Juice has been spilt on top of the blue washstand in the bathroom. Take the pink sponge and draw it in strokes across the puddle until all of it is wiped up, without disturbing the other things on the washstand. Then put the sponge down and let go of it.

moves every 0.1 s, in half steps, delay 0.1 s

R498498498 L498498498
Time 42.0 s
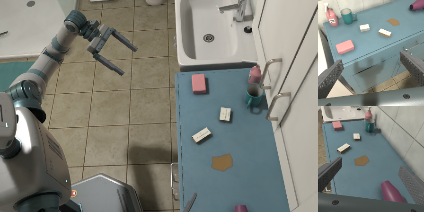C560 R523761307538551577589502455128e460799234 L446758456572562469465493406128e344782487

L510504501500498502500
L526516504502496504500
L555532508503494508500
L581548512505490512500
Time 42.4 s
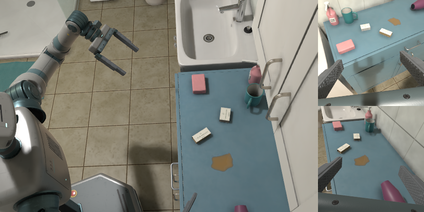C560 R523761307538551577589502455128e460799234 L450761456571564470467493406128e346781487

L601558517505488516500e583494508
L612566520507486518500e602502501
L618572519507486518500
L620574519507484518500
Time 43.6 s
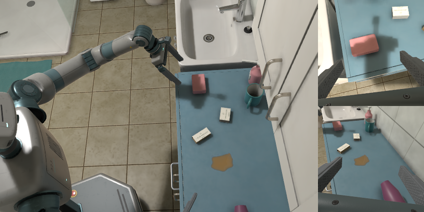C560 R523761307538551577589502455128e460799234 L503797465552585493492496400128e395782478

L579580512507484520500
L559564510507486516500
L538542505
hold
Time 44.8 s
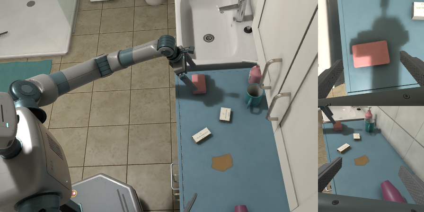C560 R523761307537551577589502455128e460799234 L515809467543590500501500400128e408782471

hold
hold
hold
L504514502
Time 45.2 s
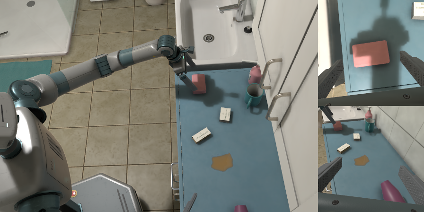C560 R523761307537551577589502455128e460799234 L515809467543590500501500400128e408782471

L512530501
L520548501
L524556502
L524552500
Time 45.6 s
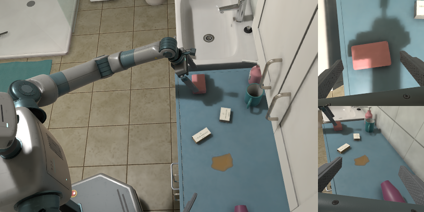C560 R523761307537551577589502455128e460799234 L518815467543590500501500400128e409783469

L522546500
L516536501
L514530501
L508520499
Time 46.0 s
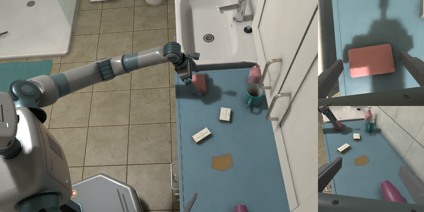C560 R523761307537551577589502455128e460799234 L521822467543590500501500400128e410785467

L504510500
hold
L498498500500500500460
L498498500500500500460
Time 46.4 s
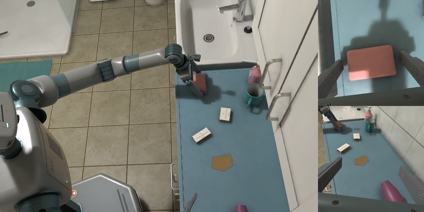C560 R523761307537551577589502455128e460799234 L522824467543590500501500400111e410785466

L498498500500500500472
hold
hold
hold
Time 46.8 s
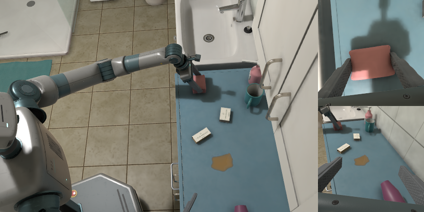C560 R523761307537551577589502455128e460799234 L522823467543590500501500400084e410785466

hold
hold
L501484492500498500500
L507466479
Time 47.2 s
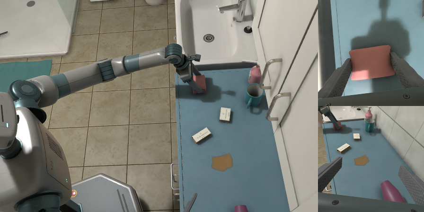C560 R523761307537551577589502455128e460799234 L522823467543590500501500400084e411785466

L517446459500498500500e537488481
L526434438500496500500
L536436413500494500500
L544444394500494500500
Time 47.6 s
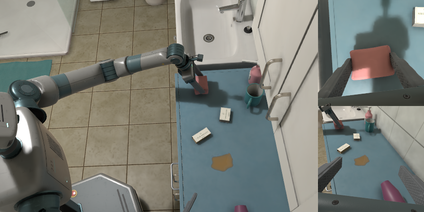C560 R523761307537551577589502455128e460799234 L526815459543590501503500400084e417783463

L550462382500494500500
L553476376500494500500
L555488374500494498500
L555492372500492498500e567482429
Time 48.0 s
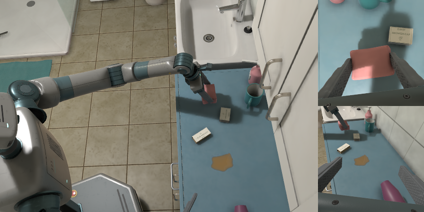C560 R523761307537551577589502455128e460799234 L534810440543590503506500400084e427781453

L555496372e565480427
L553496372500494498500e565470431
L553498372500494498500e565466429
L553496372500494498500e565464423
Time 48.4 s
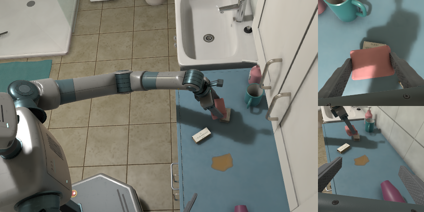C560 R523761307537551577589502455128e460799234 L543810419543590505510500401084e437777442

L555496372500494498500e568456417
L553498372500494498500e566454413
L553502372500492498500e562446411
L553508374500492498500e559446403
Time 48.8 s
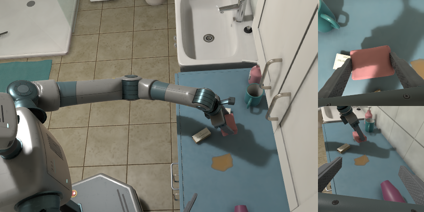C560 R523761307537551577589502455128e460799234 L552810399543590506514500401084e447771429

L550522382e551454398
L544538392500494498500e543458401
L535552409e535468407
L529560428500496498500e526472418
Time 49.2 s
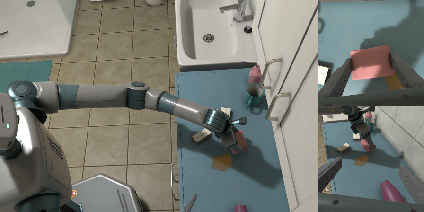C560 R523761307537551577589502455128e460799234 L559816381543590508517501402084e454764414

L520556450e517484433
L514544467
L505526482500498498500
hold
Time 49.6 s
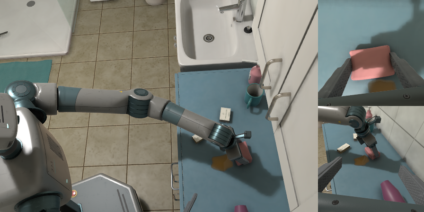C560 R523761307537551577589502455128e460799234 L562824374543590509519501402084e456762406

hold
L498504500498500500500
L498502500
hold
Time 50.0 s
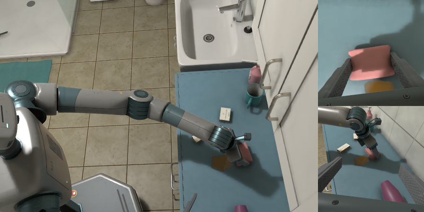C560 R523761307537551577589502455128e460799234 L563824374544590509519500402084e456762405

L494500500
L484502497
L470502496
L453502491
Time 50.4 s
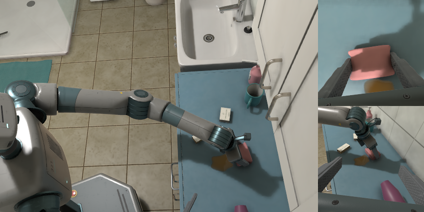C560 R523761307537551577589502455128e460799234 L561824373544589509519500402084e456763407

L435502489500500502500
L419502486
L407502485
L399502483498500504500
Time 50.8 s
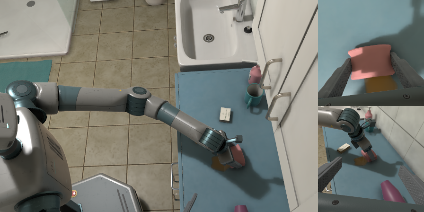C560 R523761307537551577590502455128e460799234 L551824371544589509519500402084e452769415

L392502482
L392502482
L394502482
L402502481500500504500
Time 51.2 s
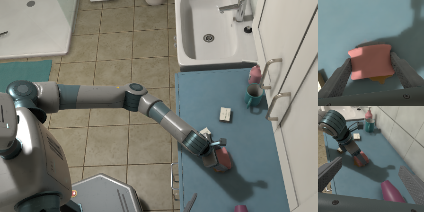C560 R523761307537551577590502455128e460799234 L536824368543590508519500402084e447775423

L412502480
L426502479
L444502478e496506504
L477502482e510484499
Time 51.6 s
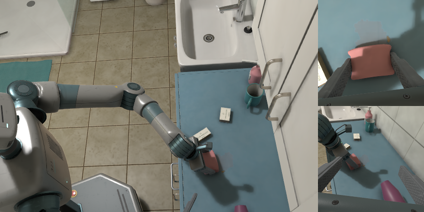C560 R523761307537551577590502455128e460799234 L524824365543590508519500402084e444778426

L509500487e519474489
L542500495
L566500501
L585500510
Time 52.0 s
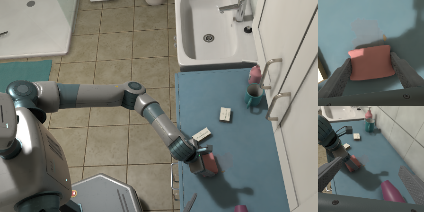C560 R523761307537551577589502455128e460799234 L528825363542590509519501402084e447774423

L600500519500500498500
L606498524
L606500526500500496500
L602498523
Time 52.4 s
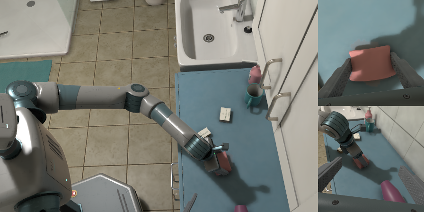C560 R523761307538551577589502455128e460799234 L544825365542590509519501402084e452768416

L596500517
L581498510500500496500
L562498501
L529498492
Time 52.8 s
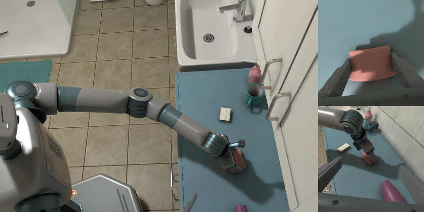C560 R523761307538551577589502455128e460799234 L558825367542590508519500402084e456762406

L497498484
L464500481
L442500476
L422500478
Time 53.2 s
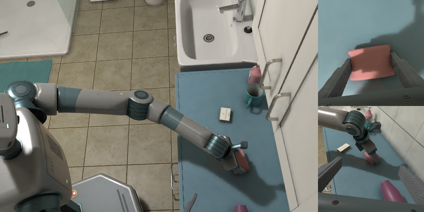C560 R523761307537551577589502455128e460799234 L556824364544590509519500402084e456763407

L408500479498500502500
L398502479
L392502480500500504500
L392502480500500504500
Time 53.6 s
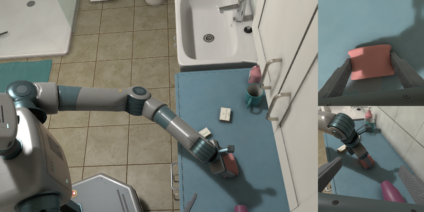C560 R523761307537551577590502455128e460799234 L542824361544590508519500402084e452769415

L392502482
L401502483
L411502484498500504500
L425502487
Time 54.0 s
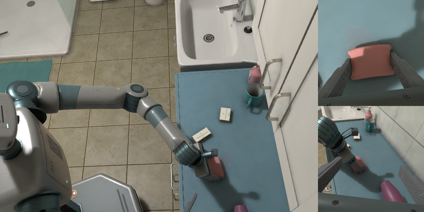C560 R523761307537551577590502455128e460799234 L527824358543590508519500402084e448774421

L439500490
L457500493
hold
hold
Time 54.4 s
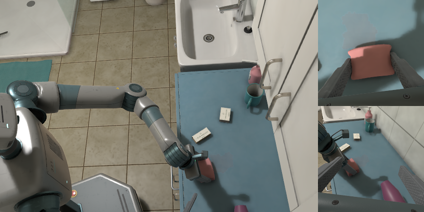C560 R523761307537551577589502455128e460799234 L521824357542590508519500402084e447776422

hold
L492502503500500502500
hold
L492498501
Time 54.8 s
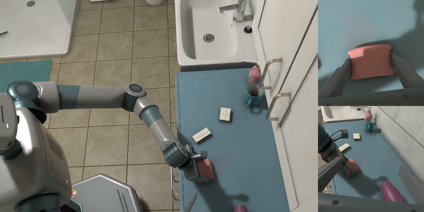C560 R523761307537551577589502455128e460799234 L520825357542590508519500402084e447776422

L490486497
L485470491e512480497
L474454476e520464495
L463450463e527448492
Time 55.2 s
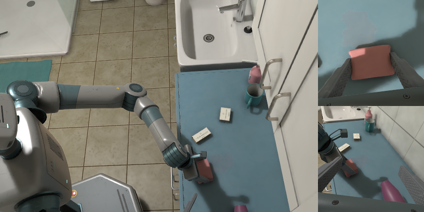C560 R523761307537551577589502455128e460799234 L519821355542591508519500402084e448774422

L457476455e525456486
L457512455e513484481
L465532466500500502500
L476536480
